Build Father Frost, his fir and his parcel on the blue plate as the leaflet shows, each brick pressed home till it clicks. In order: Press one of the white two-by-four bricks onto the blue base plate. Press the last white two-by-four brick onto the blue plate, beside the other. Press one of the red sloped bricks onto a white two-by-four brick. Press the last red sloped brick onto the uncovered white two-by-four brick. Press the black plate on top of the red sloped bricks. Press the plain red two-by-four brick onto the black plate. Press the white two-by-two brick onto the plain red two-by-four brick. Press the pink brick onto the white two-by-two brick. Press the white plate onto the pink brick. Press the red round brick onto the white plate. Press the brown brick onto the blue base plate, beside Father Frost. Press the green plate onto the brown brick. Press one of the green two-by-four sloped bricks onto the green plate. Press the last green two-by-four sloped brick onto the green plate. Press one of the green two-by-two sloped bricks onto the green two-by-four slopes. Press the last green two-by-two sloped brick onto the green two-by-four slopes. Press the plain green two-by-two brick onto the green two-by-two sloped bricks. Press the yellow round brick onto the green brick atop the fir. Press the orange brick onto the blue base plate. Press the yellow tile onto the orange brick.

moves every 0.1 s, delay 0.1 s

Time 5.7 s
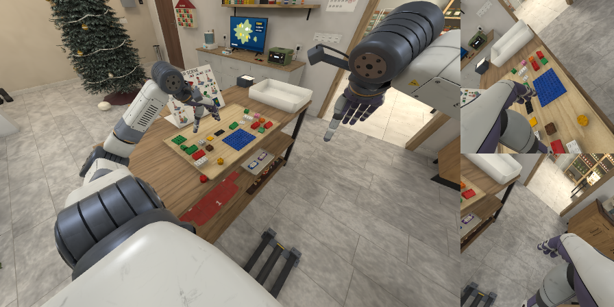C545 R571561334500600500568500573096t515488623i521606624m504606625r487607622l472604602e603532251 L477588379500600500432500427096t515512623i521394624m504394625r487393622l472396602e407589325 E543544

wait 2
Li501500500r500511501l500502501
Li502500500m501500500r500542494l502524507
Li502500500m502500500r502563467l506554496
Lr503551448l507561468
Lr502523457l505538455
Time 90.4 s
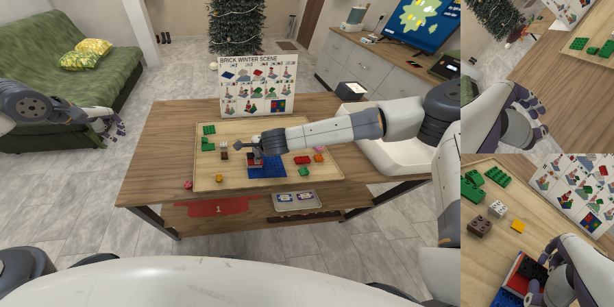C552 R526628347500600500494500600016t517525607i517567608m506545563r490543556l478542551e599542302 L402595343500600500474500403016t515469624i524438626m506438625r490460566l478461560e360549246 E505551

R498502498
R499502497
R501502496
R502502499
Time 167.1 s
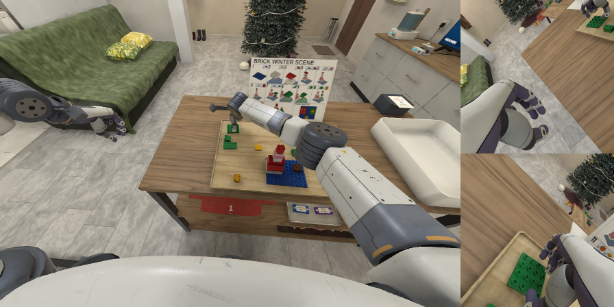C552 R504636401500600500498500600034t515513611i515581612m506544574r490540566l479539559e555574311 L402595343500600500474500403016t515469624i524438626m506438625r490460566l478461560e359549245 E505551

hold
hold
hold
R500503500t501505496i501495496
R500504500
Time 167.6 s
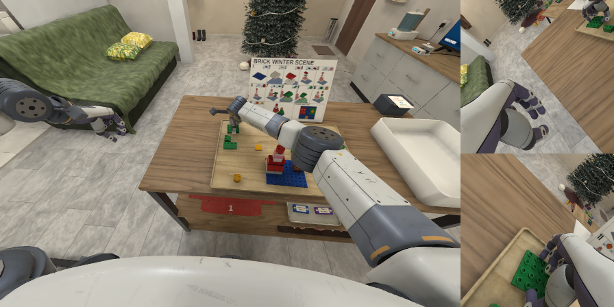C552 R504639401500600500498500600035t515513611i515581612m506544574r490540566l479539559e554575311 L402595343500600500474500403016t515469624i524438626m506438625r490460566l478461560e360549246 E505551

Ri500501500
Rt500500501i500499500
Rt499502501i500496499m501500498r500500498l500500499
Rm501500497r500500497l500500497
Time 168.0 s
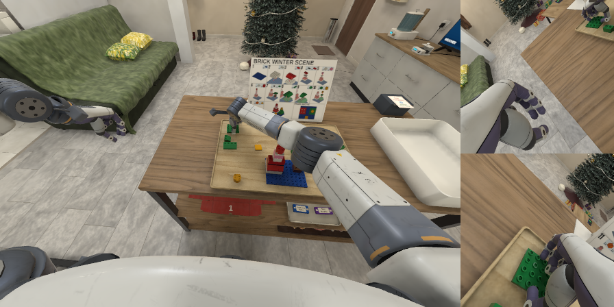C552 R504639401500600500498500600030t516516607i516579609m506544574r490540566l479539559e554576311 L402594343500600500474500403016t515469624i524438626m506438625r490460566l478461560e359549246 E505551

Rt500503500m500500497
Rt500504500i500495499m500500497r500500497l500500498
R500498500t500505499i501495498m500500497r500500497l501501498
R500495500i501494498m500500497l501501498
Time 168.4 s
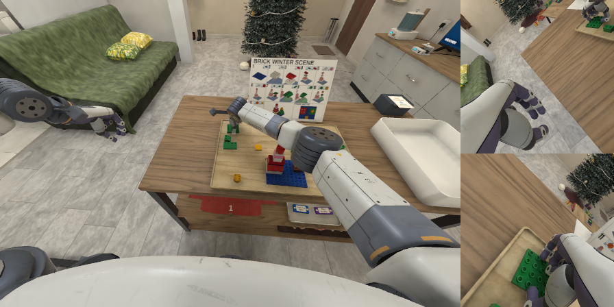C552 R504639401500600500499500600030t516516608i516578608m506544571r490540563l479539556e554576311 L402595343500600500474500403016t515469624i524438626m506438625r490460566l478461560e359549246 E505551

R500491500t501506499m500500497r500500497l501501498
R500488500
R501486500m500500497r500501497l500500498e505490503
R500485500
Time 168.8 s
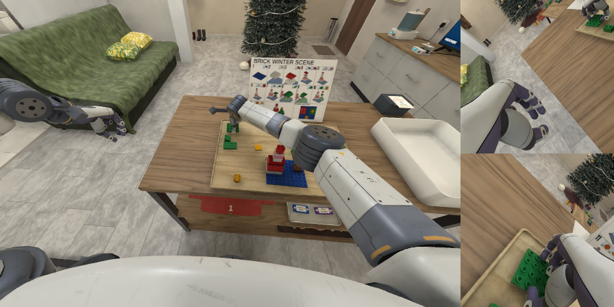C552 R504637401500600500498500600030t516516608i516577608m506544568r490540560l479541554e555575311 L402595343500600500474500403016t515469624i524438626m506438625r490460566l478461560e359549245 E505551

R500489501m500500497l500500498
Rr499501498l500501498
R500499500
Rm500501499r500501499
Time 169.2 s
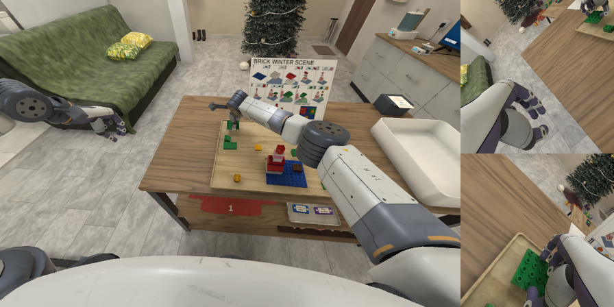C552 R504633401500600500499500600030t516516608i516577608m506544564r490541558l479541552e556572312 L402595343500600500474500403016t515469624i524438626m506438625r490460566l478461560e359549246 E505551

hold
R502498500
R506494499
R517491497500501500500
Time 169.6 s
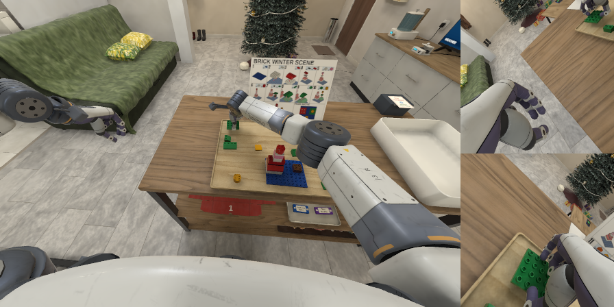C552 R504632401500600500498500600030t516516608i516577608m506545563r490542556l478542551e556572312 L402595343500600500474500403016t515469624i524438626m506438625r490460566l478461560e359549246 E505551

R532491495
R545494491500501500500
R552496487500501500500e556497491
R554497483500502500500e557497487
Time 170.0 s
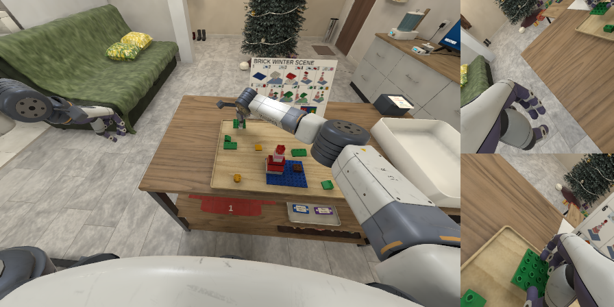C552 R512630400500600500499500600030t516516608i516577608m506545563r490542556l478542551e569571311 L402595343500600500474500403016t515469624i524438626m506438625r490460566l478461560e360549245 E505551

R555496479e557495484
R553496475499502500500
R551496471
R548496467
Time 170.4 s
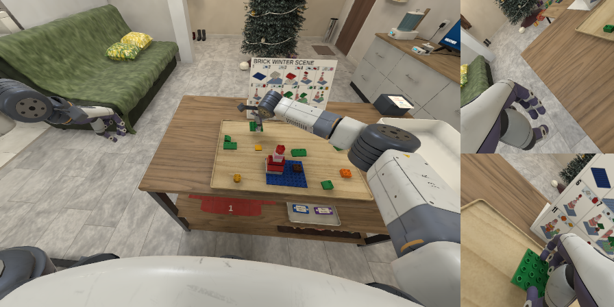C552 R535628391500600500502500600030t516516608i516577608m506545563r490542556l478542551e590570305 L402595343500600500474500403016t515469624i524438626m506438625r490460566l478461560e360549245 E505551

R545496463500501500500
R541495460500502500500
R537495456e544493464
R533496453499502500500e540491463
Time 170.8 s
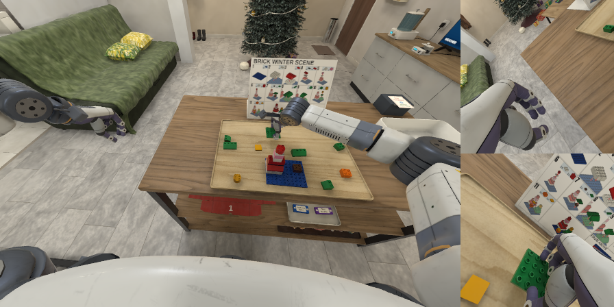C552 R553626378500600501504499600030t516516608i516577608m506545563r490542556l478542551e610569293 L402595343500600500474500403016t515469624i524438626m506438625r490460566l478461560e359549245 E505551

R530496450
R525497448499502500500
R521497447
R517502448499501500500
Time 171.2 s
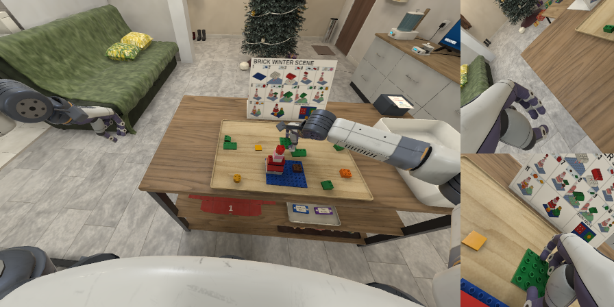C552 R564625359500600501506499600030t516516608i516577608m506545563r490542556l478542551e624567278 L402595343500600500474500403016t515469624i524438626m506438625r490460566l478461560e359549245 E505551

R514509451499501500500
R509515461
R506516473
R503512485
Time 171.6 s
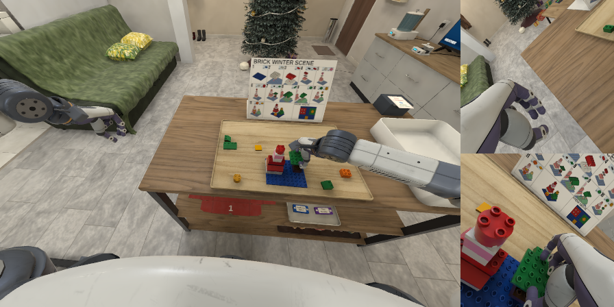C552 R570626342500600500507500600030t516516608i516577608m506545563r490542556l478542551e633567264 L402595343500600500474500403016t515469624i524438626m506438625r490460566l478461560e359549246 E505551

hold
hold
hold
R498505499500501500500e499499503
